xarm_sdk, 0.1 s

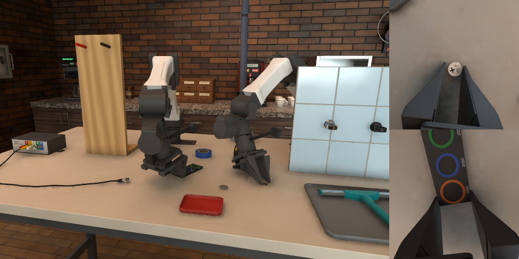R 422 -221 13, -22 14 -97, 55 83 0, 44. L 455 33 14, 46 27 -85, 50 -87 0, 24. Camera 1183 -95 333, -97 -10 -24, -10 99 0
right.set_servo_cartesian([422.3, -220.9, 13.4, 180.0, -14.9, 146.6])
right.set_gripper_position(497)
left.set_servo_cartesian([454.8, 33.3, 13.9, 180.0, -32.1, 30.0])
left.set_gripper_position(277)

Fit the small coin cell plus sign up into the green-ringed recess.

right.set_gripper_position(383)
left.set_servo_cartesian([458.2, 29.7, 14.2, 178.5, -32.4, 30.6])
left.set_gripper_position(200)
